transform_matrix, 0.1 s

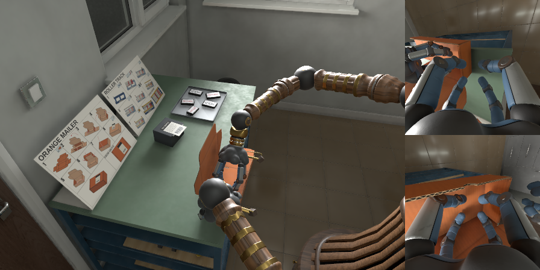R 705 13 860, 5 61 -79, 75 50 43, 46, tips 0 -33 179, 32 0 179, 0 33 179, -40 -1 179. L 703 166 935, 0 -45 -89, -63 69 -35, 46, tips 0 33 179, 33 0 179, 0 -33 178, -34 0 179. Base. Camera 616 713 1783, 20 -72 -67, -97 -25 -2
right matrix: -0.656 0.753 0.053 0.705 0.620 0.499 0.605 0.013 0.429 0.430 -0.794 0.860; gripper: 0.046; thumb: 0.000 -0.033 0.179; index: 0.032 0.000 0.179; middle: 0.000 0.033 0.179; ring: -0.040 -0.001 0.179
left matrix: -0.776 -0.631 0.001 0.703 -0.565 0.694 -0.446 0.166 0.280 -0.347 -0.895 0.935; gripper: 0.046; thumb: 0.000 0.033 0.179; index: 0.033 0.000 0.179; middle: 0.000 -0.033 0.178; ring: -0.034 0.000 0.179
base: 0.000 0.000 0.000

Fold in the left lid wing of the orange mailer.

right matrix: -0.651 0.758 0.042 0.706 0.685 0.563 0.463 -0.003 0.327 0.330 -0.886 0.858; index: 0.033 0.000 0.179; ring: -0.034 0.000 0.179
left matrix: -0.785 -0.619 0.012 0.708 -0.510 0.637 -0.577 0.191 0.350 -0.459 -0.816 0.943; gripper: 0.043; thumb: 0.000 0.032 0.179; index: 0.032 0.000 0.178; middle: 0.000 -0.032 0.178; ring: -0.033 0.000 0.178
